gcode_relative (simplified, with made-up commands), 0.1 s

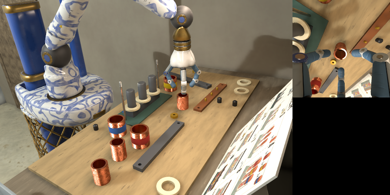R 480 257 96, 0 0 -100, 98 18 0, 59, tips 0 -38 139, 33 18 139, -32 19 140. Base. Camera 993 -407 498, -65 60 -46, 71 70 -9

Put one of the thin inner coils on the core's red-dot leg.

G91 G1 X0.0 Y-0.8 Z-7.3 A0.0 B0.0 C0.0 S57.6
M100 (thumb) 0.0 1.0 -1.0
M100 (index) -1.2 0.0 -1.0
M100 (middle) 1.2 -1.0 -1.0
